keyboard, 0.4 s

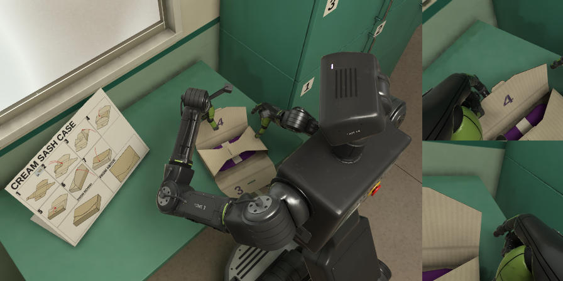R 161 1171 865, -46 88 4, -7 -8 99, 61, tips 15 -6 123, 15 96 126, 6 44 75, -10 40 66, -21 39 59. L 7 1092 811, 34 93 -16, 26 -26 -93, 40, tips 15 -10 115, 15 -85 116, 6 -44 74, -9 -40 66, -21 -39 59. Base. Camera 2028, 0 83 56, 100 0 0

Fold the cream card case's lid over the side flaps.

R> x16 thumb 0 3 1 L> d24 r7 s46 i3 e1 l1 x1
